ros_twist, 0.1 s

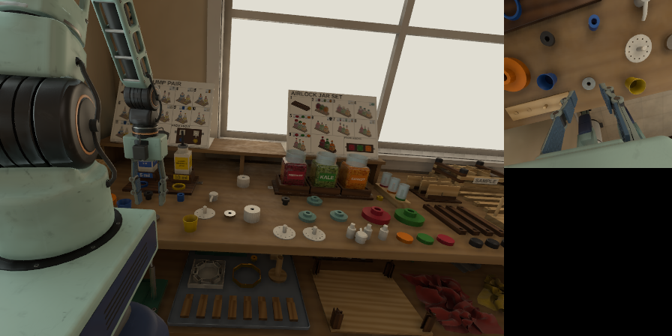R 382 16 941, -1 0 -100, 0 -100 0, 54. Base. Camera -259 -239 1289, 94 -5 -35, -2 -100 8

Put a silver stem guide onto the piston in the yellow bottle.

twist: {linear: {x: 0.004, y: -0.006, z: -0.126}, angular: {x: 0.00, y: 0.00, z: 0.00}}
gripper: {position: 0.054}
cmd_vel: {linear: {x: 0.000, y: 0.000}, angular: {z: 0.00}}
